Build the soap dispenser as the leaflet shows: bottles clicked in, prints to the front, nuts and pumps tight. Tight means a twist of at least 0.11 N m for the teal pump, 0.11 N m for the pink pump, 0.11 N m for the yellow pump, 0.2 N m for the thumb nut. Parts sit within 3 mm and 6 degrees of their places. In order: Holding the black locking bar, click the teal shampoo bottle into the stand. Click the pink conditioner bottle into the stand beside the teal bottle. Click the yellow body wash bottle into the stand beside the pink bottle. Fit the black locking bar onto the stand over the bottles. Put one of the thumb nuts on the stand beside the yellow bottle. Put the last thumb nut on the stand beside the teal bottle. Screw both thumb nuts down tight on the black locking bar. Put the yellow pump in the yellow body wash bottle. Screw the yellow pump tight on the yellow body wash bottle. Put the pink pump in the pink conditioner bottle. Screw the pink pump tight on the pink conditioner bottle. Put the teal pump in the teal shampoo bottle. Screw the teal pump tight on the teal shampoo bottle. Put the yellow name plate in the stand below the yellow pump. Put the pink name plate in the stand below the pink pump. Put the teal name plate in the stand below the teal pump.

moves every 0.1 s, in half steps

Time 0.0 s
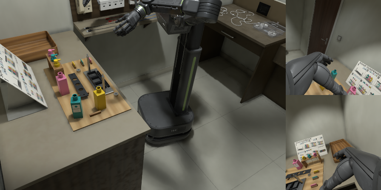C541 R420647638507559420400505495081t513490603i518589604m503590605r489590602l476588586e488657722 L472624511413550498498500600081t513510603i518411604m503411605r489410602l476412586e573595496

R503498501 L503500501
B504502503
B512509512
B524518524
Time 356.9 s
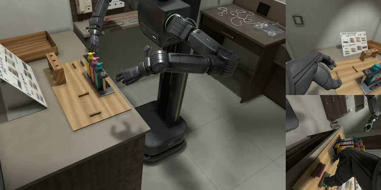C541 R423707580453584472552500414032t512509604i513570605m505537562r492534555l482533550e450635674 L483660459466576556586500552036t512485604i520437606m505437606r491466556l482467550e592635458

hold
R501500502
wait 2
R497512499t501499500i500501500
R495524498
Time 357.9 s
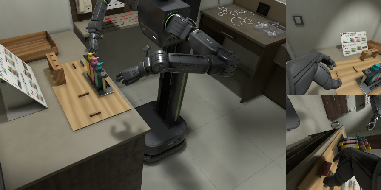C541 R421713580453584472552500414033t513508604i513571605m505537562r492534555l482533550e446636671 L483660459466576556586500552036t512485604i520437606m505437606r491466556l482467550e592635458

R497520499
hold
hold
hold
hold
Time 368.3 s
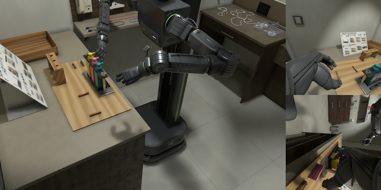C541 R433708567443567452565501424042t513502604i513577606m505537562r492534555l482533550e446641670 L483660459466576556586500552036t512485604i520437606m505437606r491466556l482467550e592635458

R497502521488490512500
R497502517490492511500
R499502516491492509500
R499500512494494507500
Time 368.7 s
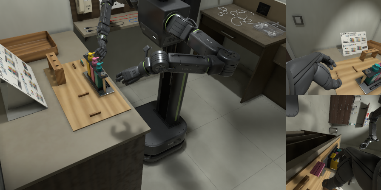C541 R433708570442560445569500428041t512503604i512576606m505537562r492534555l482533550e449641673 L483660459466576556586500552036t512485604i520437606m505437606r491466556l482467550e592635458

R498500510495496504500
hold
hold
hold
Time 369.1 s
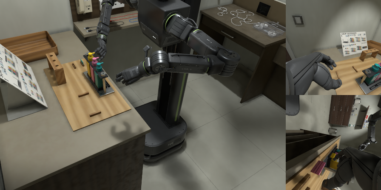C541 R432708571442557442571500429041t512503604i512576606m505537562r492534555l482533550e450641674 L483660459466576556586500552036t512485604i520437606m505437606r491466556l482467550e592635458

hold
R498512496t500504501i500497500
R494524492500502500500
R490532487t501508500i501494500m500500497r500500498l500500498
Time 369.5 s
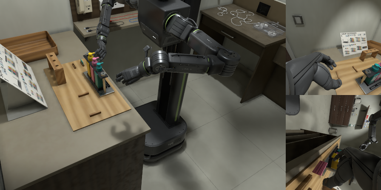C541 R432710571442557443570500429038t513505605i512574606m505537562r492534555l482533550e450643673 L483660459466576556586500552036t512485604i520437606m505437606r491466556l482467550e592635458

R490534487t500501500i500498500m500499500r499500500l500500501
R490532487t500502500i500497500l500499500
R491528491t500498500i500501500m500500502r500500501l500500501
R495518494
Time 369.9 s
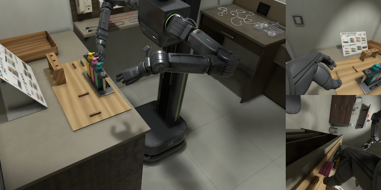C541 R430715568441557443570500429033t513508605i512571606m505536562r491534555l482533550e448648670 L483660459466576556586500552036t512485604i520437606m505437606r491466556l482467550e592635458

R497510499
hold
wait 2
Rt500505500i500496500
R503500501
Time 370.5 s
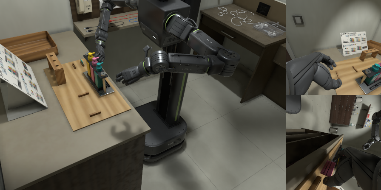C541 R429717568441558443570500429034t513507605i513571606m505537563r492534555l482533550e448649670 L483660459466576556586500552036t512485604i520437606m505437606r491466556l482467550e592635458

Ri500496500
R501498502t500504500i500495500
Rt500504500i500495500
Ri500495500
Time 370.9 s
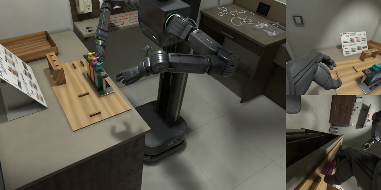C541 R429717568441557443570500429027t513512605i513566606m505537563r492534555l482533550e448649670 L483660459466576556586500552036t512485604i520437606m505437606r491466556l482467550e592635458

Ri500497500m500500499
Rt500507499i501493499m500500497r500500498l501500498
hold
Rt500509499i501491499m500500497r500500497
Rm500500497l500500498
Rr500500498l500500498
Rm500500497r500500498
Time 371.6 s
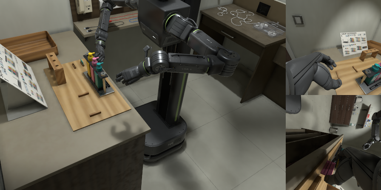C541 R429717568441557443570500429026t513513605i513565606m505537557r492534552l482533546e448649670 L483660459466576556586500552036t512485604i520437606m505437606r491466556l482467550e592635458

hold
R503492501m500500497r500500498l500501498
R503478501
R501466502503504496500
R499462503506510493500
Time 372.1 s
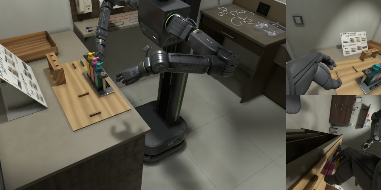C541 R429715568441558443570500429026t513513605i513565606m505537555r492534550l482534545e448647670 L483660459466576556586500552036t512485604i520437606m505437606r491466556l482467550e592635458

R497468504512520488500t501509499r500501499
R495478504516528482500
R494486505519534475500
R494492505520538471500
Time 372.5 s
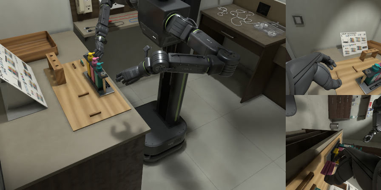C541 R428710569440566455561500420026t513513605i513565606m505537554r492534549l482534544e447643670 L483660459466576556586500552036t512485604i520437606m505437606r491466556l482467550e592635458

R492494506519540469500
R492496506516540468500m500501500r499501499
R492496506515540466500
R490496507513540465500
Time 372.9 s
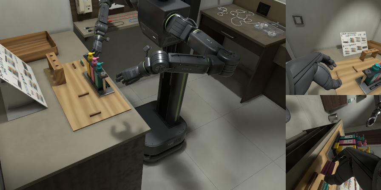C541 R427710570448582479537500407026t513513605i513565606m505537554r491535548l482534544e445643669 L483660459466576556586500552036t512485604i520437606m505437606r491466556l482467550e592635458

R488496508511540466500
R488496508508542465500
R488498508508540465500
R488498508505540464500
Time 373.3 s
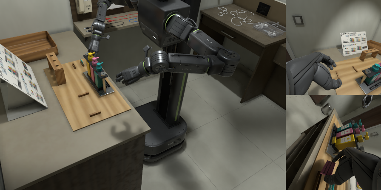C541 R425710572463593495514500401026t513513605i513565606m505538554r491535548l482534544e443643667 L483660459466576556586500552036t512485604i520437606m505437606r491466556l482467550e592635458

R489498510503540463500
R487498510501542464500
R487498510496542464500
R488498512495540465500
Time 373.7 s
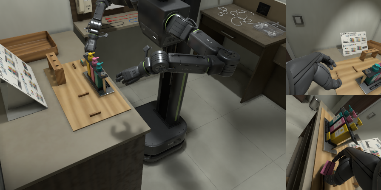C541 R424710574484599502489500401026t513513605i513565606m505538554r491535548l482534544e443643666 L483660459466576556586500552036t512485604i520437606m505437606r491466556l482467550e592635458

R488500512492540464500
R488498512490540465500
R488500512488540466500
R489500514487540467500
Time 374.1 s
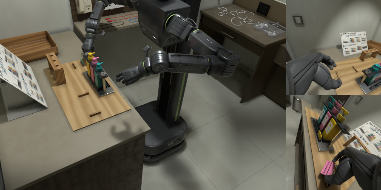C541 R422710576506600498465500406026t513513605i513565606m505538554r491535548l482534544e444643667 L483660459466576556586500552036t512485604i520437606m505437606r491466556l482467550e592635458

R489500514485540467500
R487500515483540468500
R490500516481540469500
R490500516477542471500
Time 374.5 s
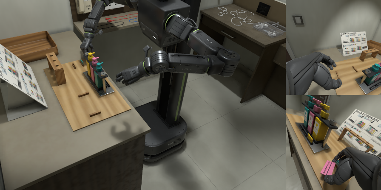C541 R421710577523596485444500417026t513513605i513565606m505538554r491535548l482534544e446641670 L483660459466576556586500552036t512485604i520437606m505437606r491466556l482467550e592635458

R490500516477542473500
R492502515475540474500
R492504515476538476500
R492506517475538479500
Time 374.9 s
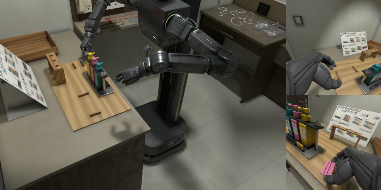C541 R419710579532588464426500433026t513513605i513565606m505538554r491535548l482534544e449640673 L483660459466576556586500552036t512485604i520437606m505437606r491466556l482467550e592635458

R493512514478534482500
R496522511481526487500
R499526507487516491500
R502524504
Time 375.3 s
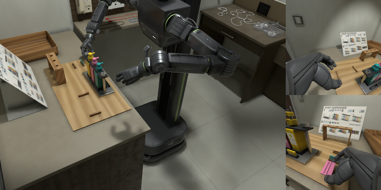C541 R418712580532580450416500446026t513513605i513565606m505538554r491535548l482534544e450641674 L483660459466576556586500552036t512485604i520437606m505437606r491466556l482467550e592635458

R501516502
hold
R501502502
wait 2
R501502502
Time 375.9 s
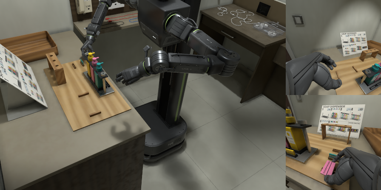C541 R418715581532579448415500448026t513513605i513565606m505538554r491535548l482534544e450642673 L483660459466576556586500552036t512485604i520437606m505437606r491466556l482467550e592635458

R503506501500502500500
R503508501
R503510501
R501510502
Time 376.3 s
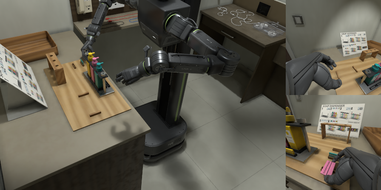C541 R418716581532579447414500449026t513513605i513565606m505538554r491535548l482534544e450642673 L483660459466576556586500552036t512485604i520437606m505437606r491466556l482467550e592635458

R501514502
R503512501
hold
hold
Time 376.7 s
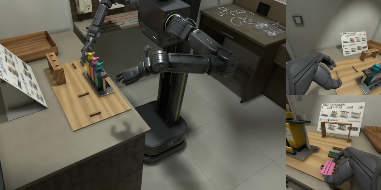C541 R418719581532579447414500449026t513513605i513565606m505538554r491535548l482534544e450644673 L483660459466576556586500552036t512485604i520437606m505437606r491466556l482467550e592635458

hold
hold
Lt500503501i499496501m500503498
Lt500511501i498487501m499515489
Lt500519500i495480499m499525473
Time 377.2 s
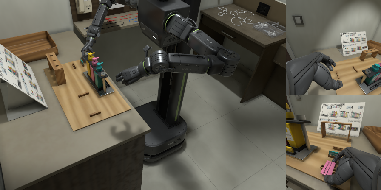C541 R418719581532579447414500449026t513513605i513565606m505538554r491535548l482534544e450644673 L483660459466576556586500552041t512491605i518429607m504446599r491466556l482467550e592635458

Lt501522498i495479497m500522465
Li495486497m501513471
Lm501502484
Lm501502494
